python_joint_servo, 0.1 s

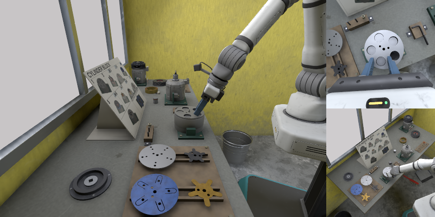R joints -43 19 119 143 -25 67, 476 312 92, 43 5 -90, 14 -99 1, 38. Torso joints 435. Base. Camera 321 921 369, 42 -81 -40, -89 -45 -1
arm.servo_j([-0.754, 0.331, 2.085, 2.489, -0.438, 1.172])
arm.gripper.move(0.038)
torso.move(0.435)
base.move(0.000, 0.000, 0.000)

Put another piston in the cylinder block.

arm.servo_j([-0.754, 0.321, 2.081, 2.507, -0.450, 1.152])
arm.gripper.move(0.043)
